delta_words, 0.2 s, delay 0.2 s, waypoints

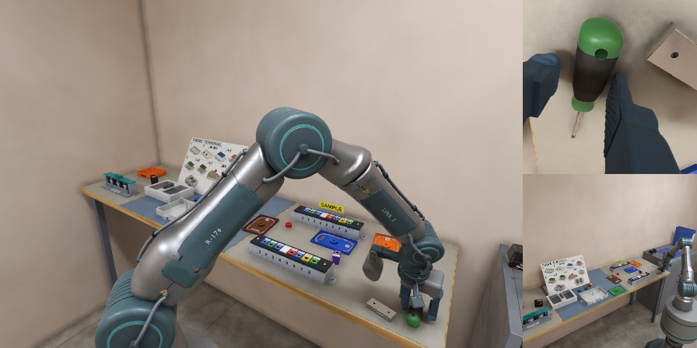R 385 569 607, 19 94 28, -81 -1 58, 45. Base. Camera 597, 0 32 95, 100 0 0

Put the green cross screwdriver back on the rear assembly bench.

R up 50 tipnear 1 B500500500
